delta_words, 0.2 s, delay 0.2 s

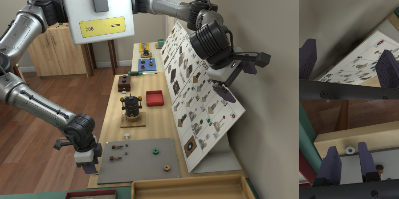R -238 575 489, 0 100 0, -4 0 100, 30. L 242 283 517, 60 79 13, -65 57 -50, 94. Base. Camera 1415, -3 53 85, 100 5 0

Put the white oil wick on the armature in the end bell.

R down 27 tipaway 0 L right 0 B500500500
